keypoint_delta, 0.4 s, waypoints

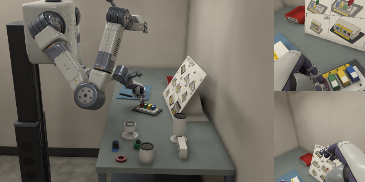R -26 208 1363, -19 63 75, 84 -28 45, 96, tips 15 -12 123, 21 106 124, 4 106 125, -13 107 122, -28 104 102. L 43 648 1609, 30 94 -17, -50 0 -87, 0, tips 15 -38 124, 16 -55 124, 6 -43 69, -10 -40 62, -22 -39 57. Base. Camera 700, 1 34 94, 100 -2 0

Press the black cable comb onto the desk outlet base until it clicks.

R497499499500501501500500501 L475468534499497480516497509t500514501i498486501m500500503r500500503l500500502
